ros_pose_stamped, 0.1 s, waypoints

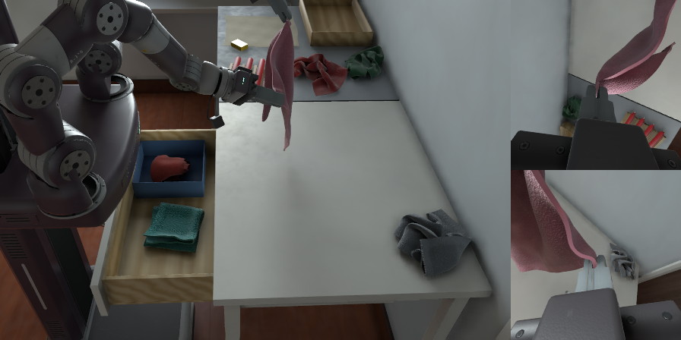R 484 65 394, 92 9 -39, 36 -61 71, 3. L 509 234 525, 55 -3 -83, -83 4 -55, 3. Base. Camera 377 -855 1015, 5 74 -67, 100 -4 2
right_pose: {position: {x: 0.4835, y: 0.0655, z: 0.3938}, orientation: {x: 0.736, y: 0.388, z: 0.513, w: 0.210}}
right_gripper: {position: 0.0028}
left_pose: {position: {x: 0.5086, y: 0.2342, z: 0.5251}, orientation: {x: -0.662, y: 0.692, z: -0.211, w: 0.197}}
left_gripper: {position: 0.0029}
base: {forward: 0.0000, left: 0.0000, turn_left: 0.000}

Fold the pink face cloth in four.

right_pose: {position: {x: 0.4783, y: 0.0607, z: 0.4088}, orientation: {x: 0.715, y: 0.442, z: 0.481, w: 0.248}}
right_gripper: {position: 0.0000}
left_pose: {position: {x: 0.4995, y: 0.2546, z: 0.5151}, orientation: {x: -0.666, y: 0.696, z: -0.196, w: 0.181}}
left_gripper: {position: 0.0049}
base: {forward: -0.0003, left: 0.0002, turn_left: 0.000}
